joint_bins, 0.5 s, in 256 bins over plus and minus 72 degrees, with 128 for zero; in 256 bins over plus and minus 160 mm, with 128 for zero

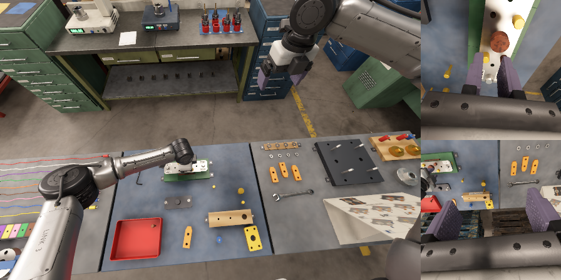R joints 108 49 -95 96 103 -97 48, 536 -275 1377, 0 0 -100, 0 -100 0, 94. L joints 66 21 -100 90 66 -73 -21, 473 49 982, 0 0 -100, 99 -11 0, 24. Torso joints 561. Base. Camera 223 -12 1691, 45 -9 -89, -19 -98 0

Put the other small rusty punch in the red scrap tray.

128 128 128 128 128 128 128 255 124 118 126 108 129 135 120 64 127 128 128 128
